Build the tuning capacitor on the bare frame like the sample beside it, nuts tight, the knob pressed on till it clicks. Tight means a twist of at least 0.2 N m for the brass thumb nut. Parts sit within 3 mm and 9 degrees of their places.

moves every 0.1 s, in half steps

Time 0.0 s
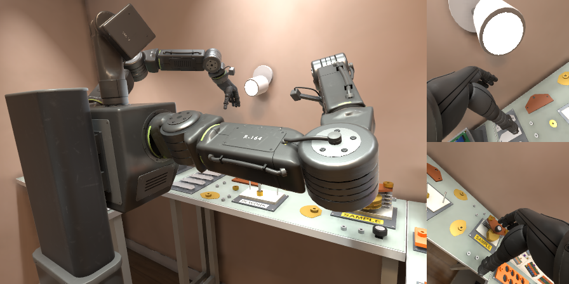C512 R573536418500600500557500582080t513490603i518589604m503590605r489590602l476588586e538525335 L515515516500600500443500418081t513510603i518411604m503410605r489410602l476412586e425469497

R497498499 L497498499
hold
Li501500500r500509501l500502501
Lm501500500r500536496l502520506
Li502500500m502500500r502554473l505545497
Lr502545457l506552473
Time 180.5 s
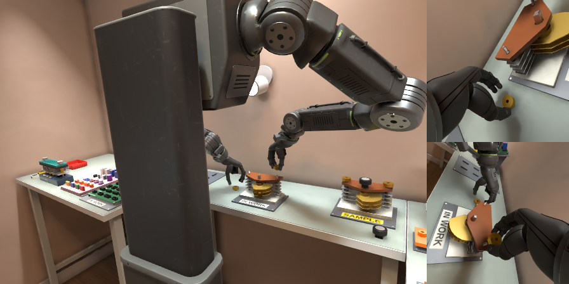C512 R551570476500600500460500592019t513523604i520554605m505555605r491536547l482535543e598512392 L514592505500600500408500460039t513487605i520435605m505435605r492466556l482467550e438498511

hold
Rt500513497 Le489512493
Le472530482
Le458546470
Le451556460
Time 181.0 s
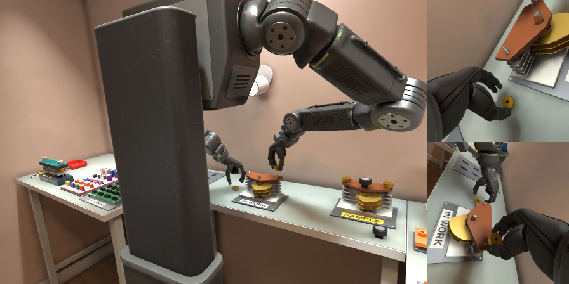C512 R551570476500600500460500592019t512523604i520554605m505555605r491536547l482535543e598512392 L514592505500600500408500460039t513487605i520435605m505435605r492466556l482467550e434502508

Le451560452
L497500499e454564446
Le460564443
Le464564438
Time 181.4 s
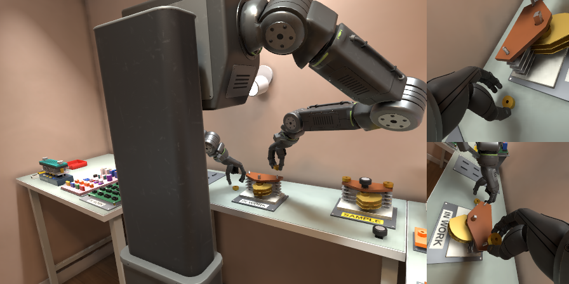C512 R551570476500600500460500592019t512523604i520554605m505555605r491536547l482535543e598512392 L514592505500600500408500460039t513487605i520435605m505435605r492466556l482467550e427512500

Le470564434
Le476564428
Le483566421
L498498501502500499500e489566415
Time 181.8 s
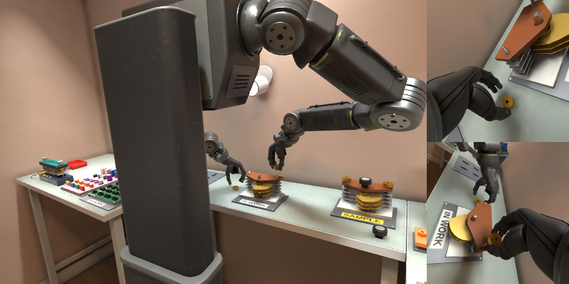C512 R551570476500600500460500592019t512523604i520554605m505555605r491536547l482535543e598512392 L514592505500600499408500460039t513487605i520435605m505435605r492466556l482467550e422522489

Le497556424
L497500499
L497500499
R499498498
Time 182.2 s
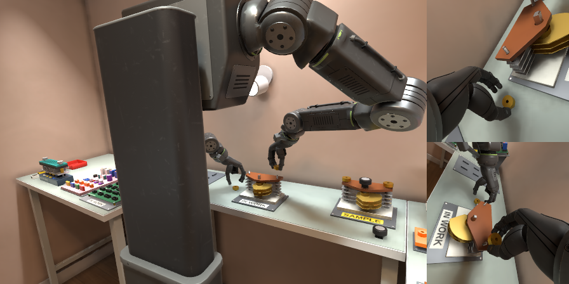C512 R551570476500600500460500592019t512523604i520554605m505555605r491536547l482535543e598512392 L514592505500600500408500460039t513487605i520435605m505435605r492466556l482467550e422529480

hold
hold
hold
R498506497 L499508498
R497512495 L497518499
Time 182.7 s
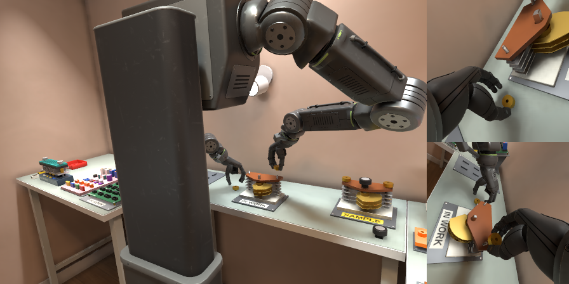C512 R551570476500600500460500592019t512523604i520554605m505555605r491536547l482535543e598512392 L514593505500600500408500460039t513487605i520435605m505435605r492466556l482467550e422529479

R495518496 L497524499
R498520497 L499526498
R499520498 L499522498
R499520498 L499520498t500496500i500502500m500502500
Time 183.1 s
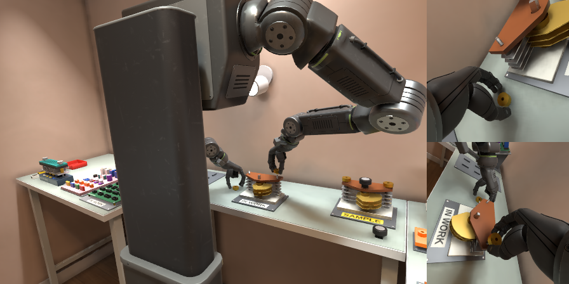C512 R551574476500600500460500592019t512523604i520554605m505555605r491536547l482535543e597513392 L514597506500600500408500460039t513487605i520435605m505435605r492466556l482467550e423530478

R499518498 L499514498t500494500i500505500m500504500
R499516498 L499510498
R499512498 Lt500495500i500504500m500504500
R499510498502504499500 Lt500496500i500504500m500504500
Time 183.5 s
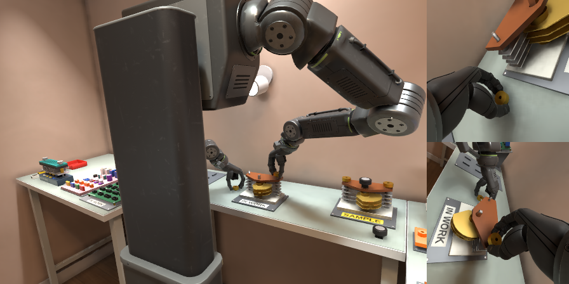C512 R551576476500600500460500592019t512523604i520554605m505555605r491536547l482535543e596515392 L514599506500600500408500460029t513481605i520440605m505439605r492466556l482467550e424531478

R499506498502526499500 Lt500496500i500504500m500504500
R499504498500554500500e469538481 Lt500496500i500504500m500504500
R499500498500582500500t502514496i498493498m500492497 Lt500495500i500504500m500504500
R499500498500592500500t502510498i499495499m500494498 Lt500501500i500499500m500504500
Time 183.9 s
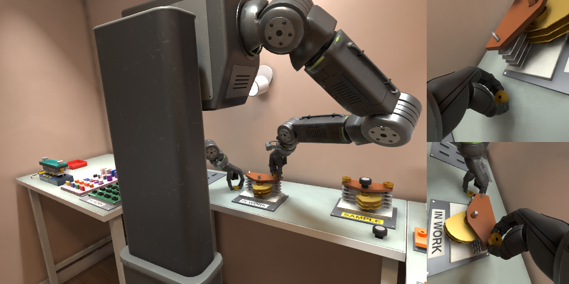C512 R550577476500600500483500598019t512523604i520554605m505556605r491536547l482535543e592520389 L514599506500600500408500460022t513478605i520443605m505443605r492466556l482467550e424531478

R501498502502572499500t501503500i500499500m500498500 Li500499500m500502500
R504498502502542499500t500499500i500501500m500501500 Lt500492498i499504499m500502499r500500499l500500499
R504498502501514497500t500499500 Lt501484495i499507498m500504498r500500497l500500498
R504498502500498500500t500499500i500502500m500502500 Lt501487497i499506499m500503499l501500498
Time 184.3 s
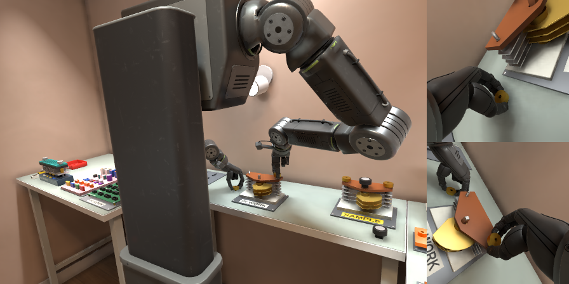C512 R551577476500600500514500599022t512521605i520555605m505556606r491536547l482535543e586526388 L513599506500600500408500460020t512476604i520444605m505445605r492466555l482467550e424531478

Rt500499500i500503500m500503500 Lt501488497m500504499l501500498
R500498500t500496499i500506500m500506500r500499501l500499501 Lt501488497i499507498m500505498r500500498l501500498
Rt500493499i500508500m500507500r500499504 Li499508498m500506498r500500498
Rt500493499r500499503l500498504 Lr500500498l500500498
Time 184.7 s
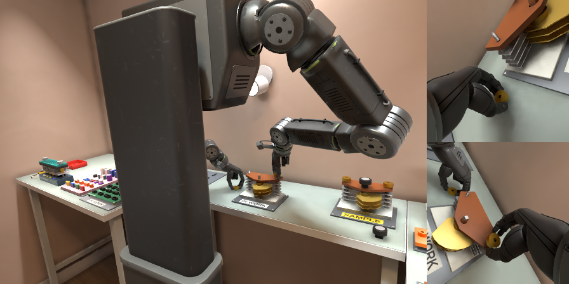C512 R551577477500600500512500599035t512515604i520562605m505563606r492535549l482534544e586525388 L514599506500600500408500460019t512476604i520444605m505445605r492466552l483467547e424531478

Rt500497500r500499506l500499503 Lt502487496r500500498l500500498
Rr500499504l501499505 Lr500500498
Rr500499504 L499492498t502486496r500500498l500500498
Rt500501500r500500502l501500503 L499478498i499508498r499499498
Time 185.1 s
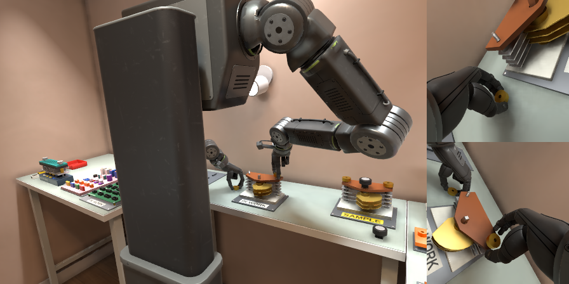C512 R551577477500600500512500599038t512513604i520564605m505565606r492534554l482533548e586525388 L514599506500600500408500460019t513476604i520443605m505445605r492467550l482467545e424531478

L502452496t502486496m500506498l500499498
Rr500500501l500500501 L505424492t502485496i499509498
L514404484m500507497r500499499
L526392474t502484495l500499499
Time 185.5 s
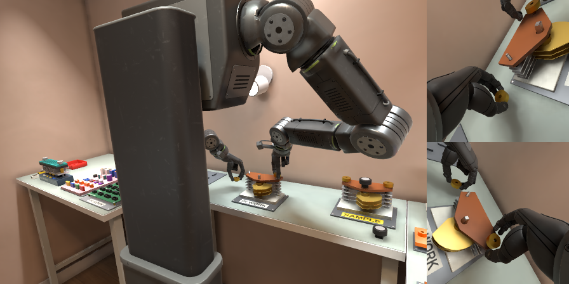C512 R551577477500600500512500599038t512514604i520564605m505565606r492534556l482533550e586525388 L515586504500600500408500460019t513476604i520444605m505445605r492465548l482466543e421529480

L539396461t502483494i499510497r500499499
L552408451r500499499
L554428447
L552450451
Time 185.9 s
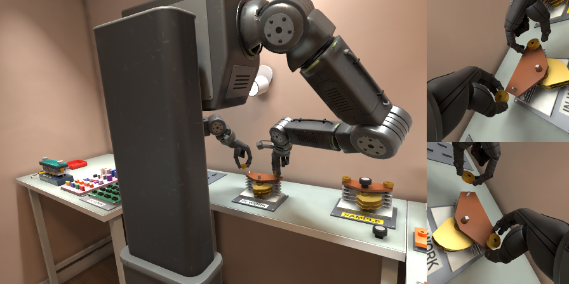C512 R551577476500600500512500599038t512514604i520564605m505565606r492534556l482533550e586525388 L522573498500600500408500460018t513475604i520444605m506445605r492464547l482465543e426530481

L539470461
hold
L508492490
hold
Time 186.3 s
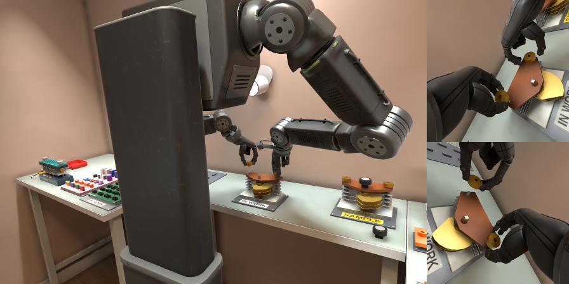C512 R551577476500600500512500599038t512514604i520564605m505565606r492534556l482533550e586525388 L527569493500600500408500460018t513475604i520444605m506445605r492464547l482465543e430532480

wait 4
L499500498
L497500499
Lt503484495
hold
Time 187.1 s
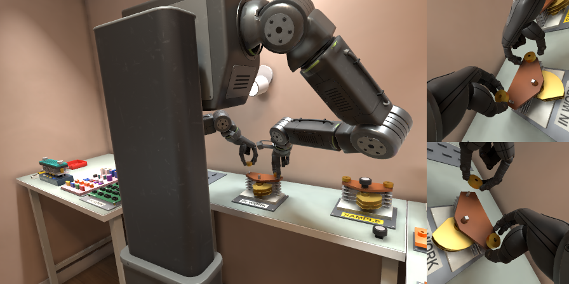C512 R551577476500600500512500599038t512514604i520564605m505565606r492534556l482533550e586525388 L527569493500600500408500460018t513475604i520444605m506445605r492464547l482465543e430532480

hold
L499508498
L499516498
L499522498
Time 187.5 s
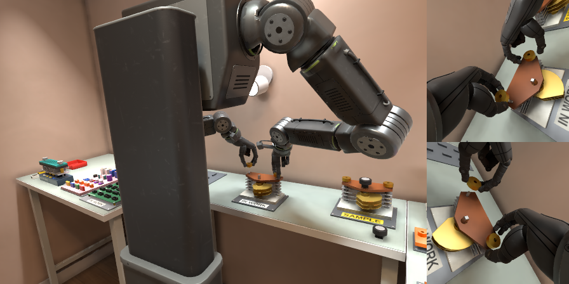C512 R551577476500600500512500599038t512514604i520564605m505565606r492534556l482533550e586525388 L527571493500600500408500460018t513475604i520444605m506445605r492464547l482465543e430532479

L499522498
L499522498
L499520498
L498516497
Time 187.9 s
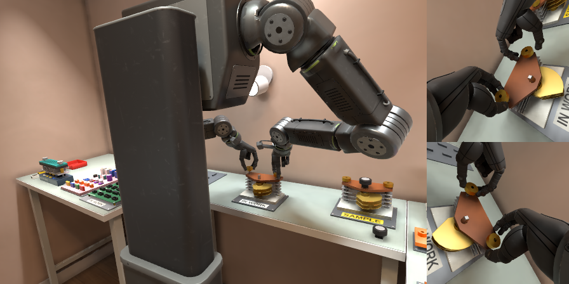C512 R551577476500600500512500599038t512514604i520564605m505565606r492534556l482533550e586525388 L527574493500600500408500460018t513475604i520444605m506445605r492464547l482465543e430532478

L498514497
L499512498
L499512498500504500500
L499508498500526500500
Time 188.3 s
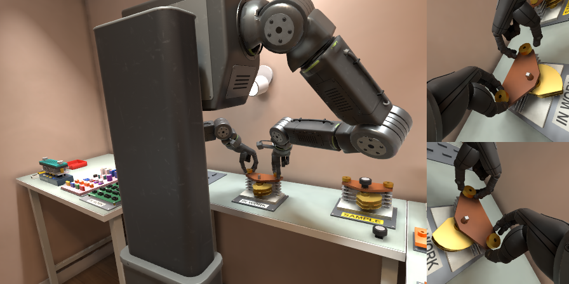C512 R551577477500600500512500599038t512514604i520564605m505565606r492534556l482533550e586525388 L527577493500600500408500461018t513476604i520444605m505445604r492464547l482465543e430533478

L499504498500554500500
L499502498500582500500
L500502500500594500500t502487496i499508498m500505498
L501500497500572500500t501496499i500502499m500502499
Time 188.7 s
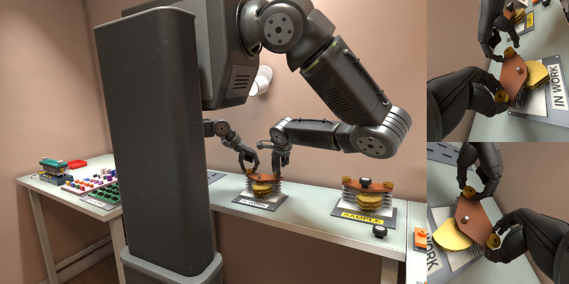C512 R551577477500600500512500599038t512514604i520564605m505565606r492534556l482533550e586525388 L527577494500600500400500503019t513476604i520444605m505446604r492464547l482465543e430526488

L502498496499536498500t500501500i500499500m500499500
L501498494499484498500t500501500i500498500m500498500
L501498494497444499500t500501500i500498500m500497500
L501498497500418500500t500501500i500497500m500497500
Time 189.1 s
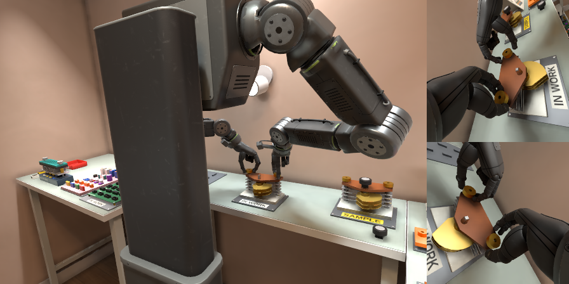C512 R551577477500600500512500599038t512514604i520564605m505565606r492534556l482533550e586526388 L527577493500600499400500495024t513479605i520442605m505443604r492464547l482465543e430525489

L499498498500410500500t500505499i500494500m500494500r500501501l500500501
L500498500502432499500t500508500i500494501m500493501r500502503l501502502
L500498500502460499500i500496500r500501505l500501503
Lt500503500l501502504
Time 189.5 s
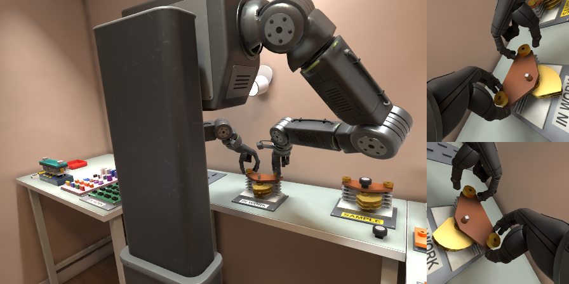C512 R551577476500600500512500599038t512514604i520564605m505565606r492534556l482533550e586525388 L528577493500600500408500461037t512486605i520436605m505436605r492466550l482467545e431532479

Lr500500502l500501505
Lr500500502
hold
R491498508 L501498506r500500502
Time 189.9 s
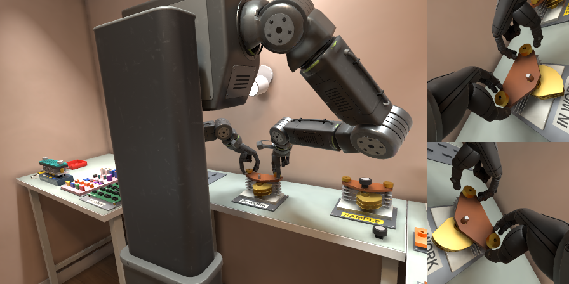C512 R551577477500600500512500599038t512514604i520564605m505565606r492534556l482533550e586525388 L528577493500600500408500460037t513486604i520436605m505436605r492466553l482468549e431532478

R478498528 L508498521r500500502l500500501
R478498547 L517498534
R493498556 L522498538r500500502
R516498549t501504500 L530498529
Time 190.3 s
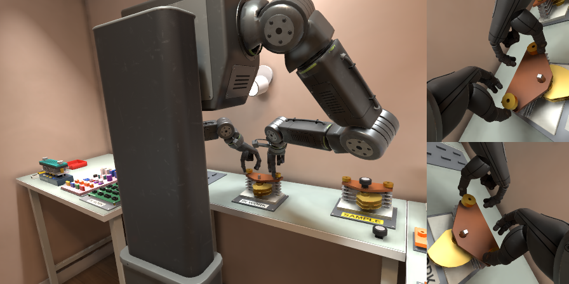C512 R548577483500600500511500599045t515507605i520564605m505565606r492534556l482533550e583527394 L530577498500600500408500460040t512489604i520436605m505436605r492466555l482468550e433532481

R538498531t499509500 L539498513
R546500502t495510500e523480495 L542500492t501497500
R545500477t491508500 L537500472t502497500
R526502455t490502500 L523498457t504496500
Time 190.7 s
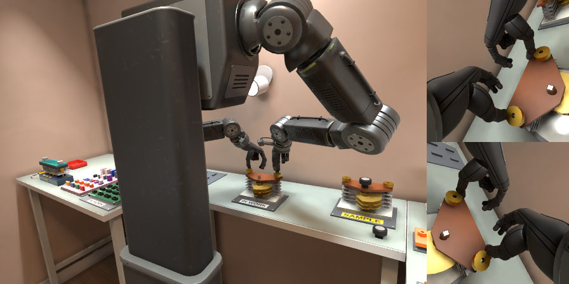C512 R554577485500600500512500599030t515521604i520564605m505565606r492534556l482533550e586525395 L536577499500600500408500460037t507485604i520436605m505436605r492466556l482468550e439532481

R503500448t492497500 L500498448t506497501
R479500454t495494500 L476498454t508501501
R460500473t499492500 L456500471t507505501
R454500498t501493500 L451502497t504508501
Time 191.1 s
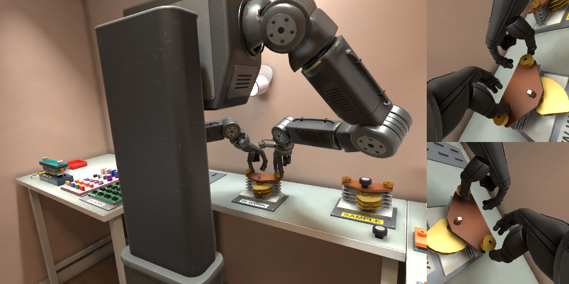C512 R552577478500600500512500599036t506515604i520564605m505565606r492534556l482533550e586525390 L534576492500600500408501460031t517480604i520436605m505436605r492466556l482468550e437534478

R458500524t504495500 L457502525t501509501
R476500541t506498501 L475502539t498507501
R499500548t507503501 L500502545t495505500
R523498540t506508501 L522500538t493501500
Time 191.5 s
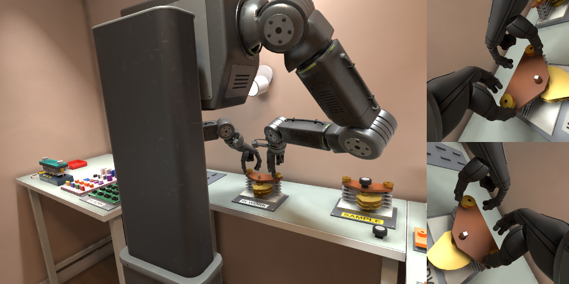C512 R548577484500600500511500599048t514504605i520564605m505565606r492534556l482533550e583527395 L530577497500600500408500460045t518493605i520436605m505436605r492466556l482468550e433532480

R541498524t503512500 L538500523t492497500
R547498499t498513499 L543498501t494493500
R543500475t493510499 L541498475t498490500
R526500458t491504499 L523498457t502491500
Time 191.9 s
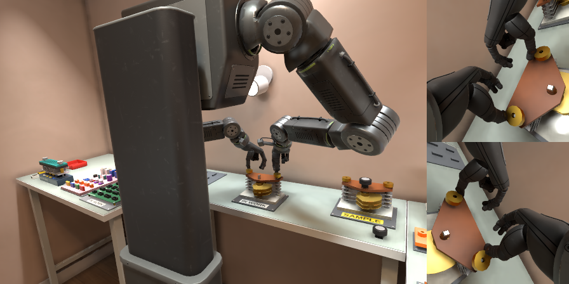C512 R554577485500600500512500599029t518523603i520564605m505565606r492534556l482533550e585526395 L536577499500600500408500460039t505488604i520436605m505436605r492466556l482468550e439532481

R503502448t491498500 L500498448t505493500
R480500456t493493501e504500476 L476498454t508497500
R460502471t496489502 L458500470t509504501
R453500496t500487502 L452502495t507509501
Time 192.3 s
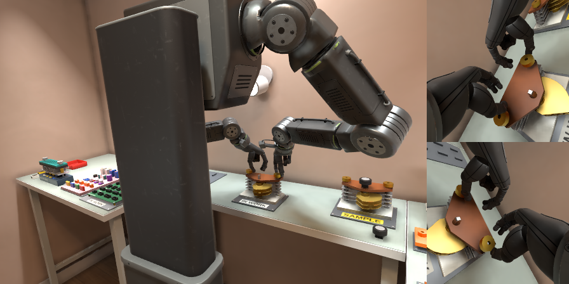C512 R553577479500600500512500599031t506521603i520564605m505565606r492534556l482533550e586525390 L535577492500600500408501461026t513475603i520436605m505436605r492466556l482468550e437534478

R457500522t505489502 L455502523t503512501
R473498540t508494501 L473502540t498513501
R496500547t509500501 L495502548t495511501
R520500539t508506501 L519502542t492506500
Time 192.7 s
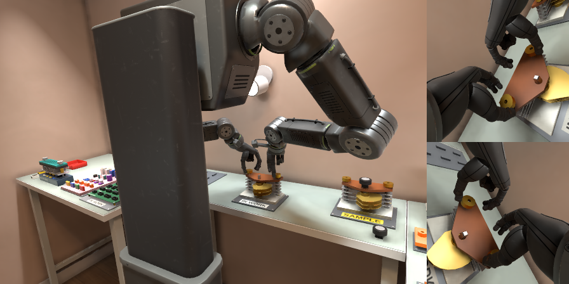C512 R548577484500600500511500599049t514503605i520564605m505565606r492534556l482533550e583527395 L530577497501600500408501460045t518494604i520436605m505436605r492466556l482468550e434532479

R541500524t504510500 L538500523t491499500
R548500501t499513500 L544498499t493494500e542500507
R545498477t494512500 L540498473t497493500
R528500459t489508500 L523498457t501491500
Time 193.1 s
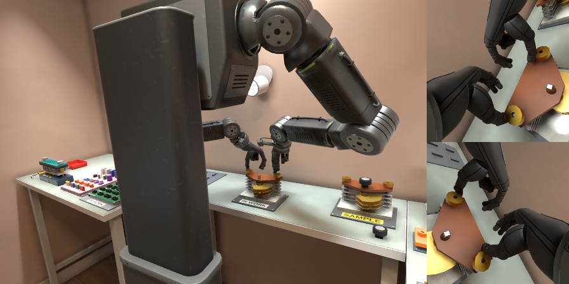C512 R554577485500600500512500599030t522522604i520564605m505565606r492534556l482533550e585525395 L536577499500600500408500460043t504491604i520436605m505436605r492466556l482468550e439532481

R505502447t488500500 L501498450t506491501
R481502455t489493500 L478498453t510494501
R461502468t493487501 L458500467t514501502
R453500492t498484502 L451502490t512508502
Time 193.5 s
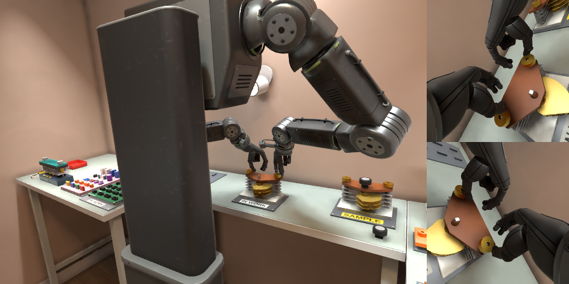C512 R553577480500600500512500599027t506525602i520564605m505565606r492534556l482533550e586525390 L535577493501600500408501461024t511473602i520436605m505436605r492466556l482468550e437533479

R455500519t503485502 L453504520t507514502
R471500540t508491502 L471502540t501515502
R496500547t510497501 L495504548t497513501
R521500541t510504501 L519502542t494508501
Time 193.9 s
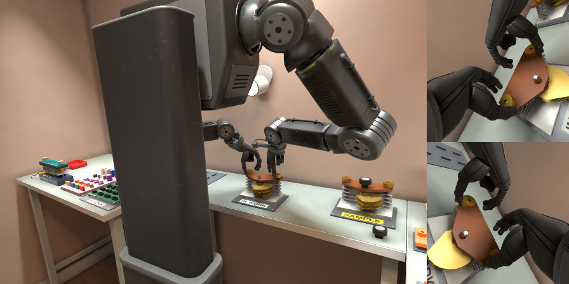C512 R548577483500600500511500599050t510502604i520564605m505565606r492534556l482533550e583528394 L530577496501600500408501460042t522491605i520436605m505436605r492466556l482468550e433532480

R539500525t506510501e518484514 L538500523t493501500
R546500502t500514500 L543498501t492495500
R545500477t495515500 L540498477t493489500
R531500459t491513500 L525498461t498485500
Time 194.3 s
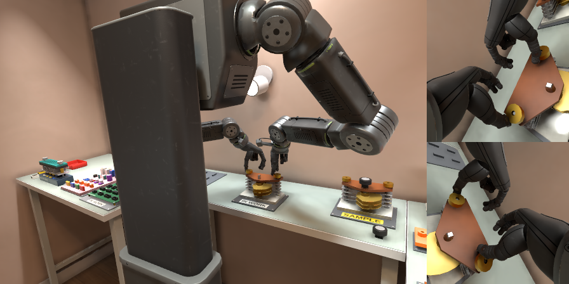C512 R553577485500600500512500599034t529518603i520564605m505565606r492534556l482533550e585526395 L535577499500600500408500460049t504498603i520436605m505436605r492466556l482468550e439532481

R511502450501498497500t487507500 L506498449t504484500
R489502455t486496501 L485498453t512485501
R467502466t485488502 L465500463t518490501
R458502486t485479504 L456500483t520499502
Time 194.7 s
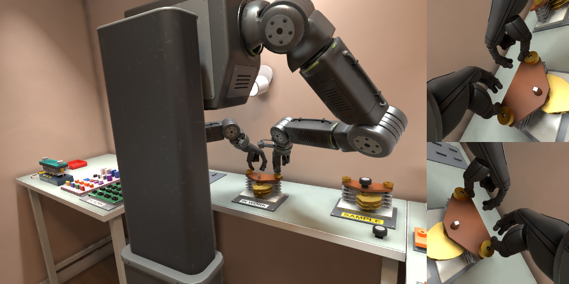C512 R552577481500600500512500599014t514538599i520564605m505565606r492534556l482533550e586526390 L534577494501600500408501461019t506468600i520436605m505436605r492466556l482468550e437533479

R459500507t488472505 L457500506t518510504
R473500521t492466505 L471502525t512518505
R496500531t496462504 L491502534t506526506
R517502527t500462502 L510502531t501532506
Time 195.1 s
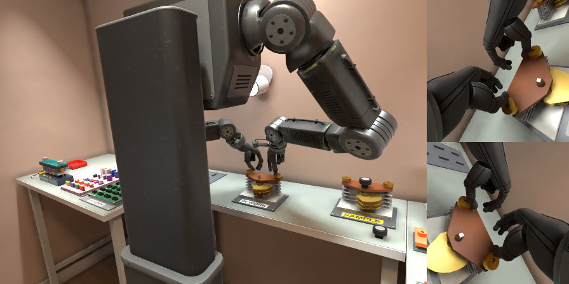C512 R549577484501600500511500599025t505527602i520564605m505565606r492534556l482533550e583527395 L531577497501600500408501460015t525464599i520436605m505436605r492466556l482468550e434532480

R535504514t504465501 L526502519t498536505
R542506492t505469499 L532504499t495536503
R540508470t503473498 L528506478t491534501
R522508453 L512508459t490529499
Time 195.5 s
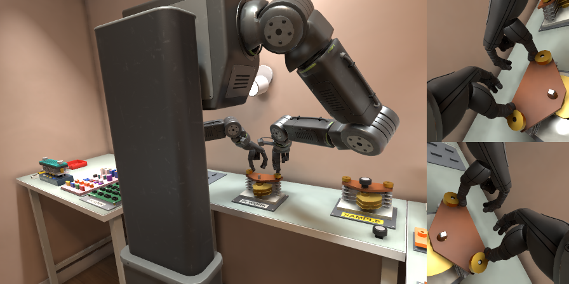C512 R555577486501600500512500599037t513514605i520564605m505565606r492534556l482533550e585526395 L537577498501600499408500460038t523486604i520436605m505436605r492466556l482468550e440532481

R499508442 L493506450t487525498
R473502453t502482497 L468504456t487521498
R457498477t502511501 L450502477t487514498
R455500504t501521502 L450502503t495495500
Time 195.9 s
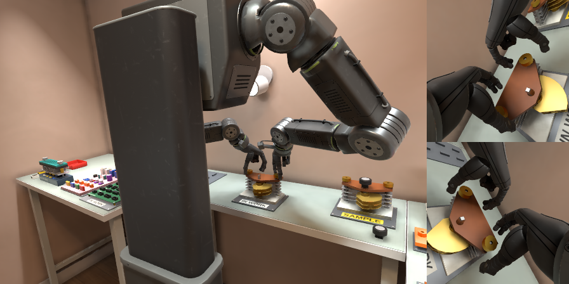C512 R552577478500600500511500599059t512493603i520564605m505565606r492534556l482533550e585526389 L534577492500600500408501460059t510507603i520436605m505436605r492466556l482468550e437534478

R465500527t501520502e482510532 L462502526t501482501
R484500538t501512500 L483500537t503481501
R504498540 L504498540t503486501
R523498533t499508500 L523498533
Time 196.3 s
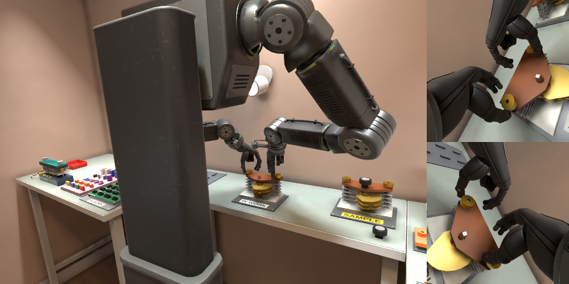C512 R548577484500600500511500599044t517508605i520564605m505565606r492534556l482533550e583527395 L530577498500600500408500460041t512490604i520436605m505436605r492466556l482468550e433532480

R539498521t497509500 L537500517t501496500e539496518
R547498499t494509499 L546498497t502495500e545502507
R549500476t491506499 L545500474t502495500
R536500456t490501499 L527498453t504495500
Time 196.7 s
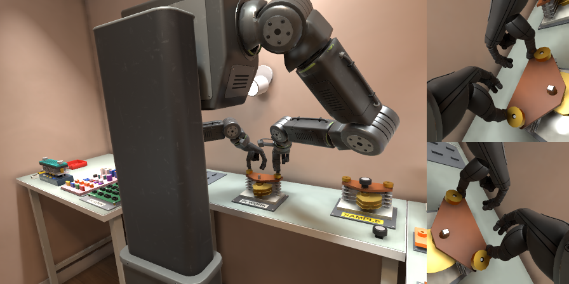C512 R555577485501600499512500599031t513520604i520564605m505565606r492534556l482533550e585526395 L537578499501600500408500460037t508485604i520436605m505436605r492466556l482468550e439532482

R514500444t493497500 L496498437t506496500
R489498448t499496501 L460498447t507500500
R465498458t502495501 L432500479t506504501
R459498476t503496501 L432500507t501504500
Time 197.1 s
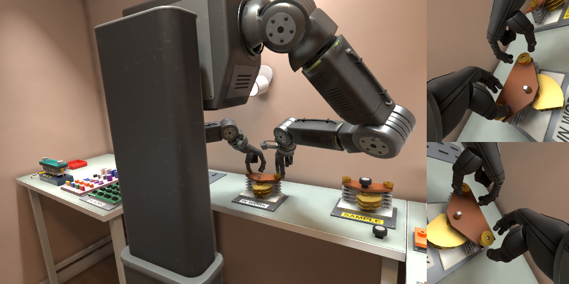C512 R553577476501600500511500599036t511515605i520564605m505565606r492534556l482533550e587525388 L531577491500600501408501460035t515483604i520436605m505436605r492466556l482468550e436533478

Lt498503500
L480500510
hold
hold
